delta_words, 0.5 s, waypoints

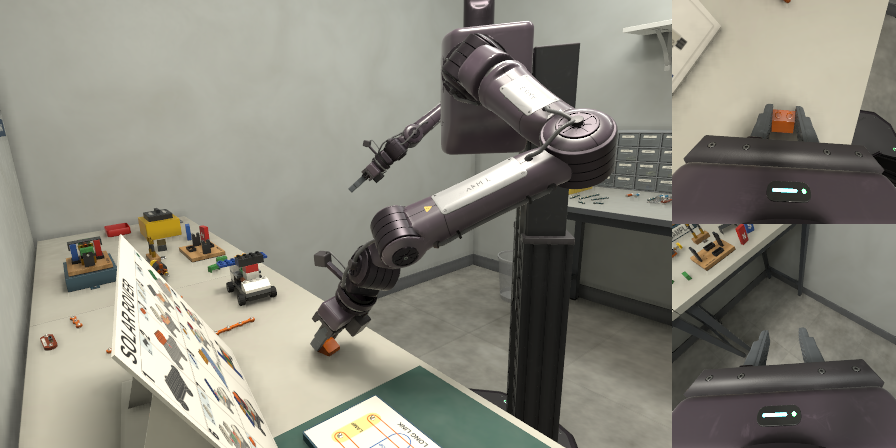R 50 264 1562, -74 64 19, 24 0 97, 42. L -46 411 728, -46 80 39, 65 0 76, 31. Base. Camera 1233, -1 25 97, 100 6 0

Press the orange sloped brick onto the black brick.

R tipaway 0 L up 10 away 1 tipaway 0 close 31
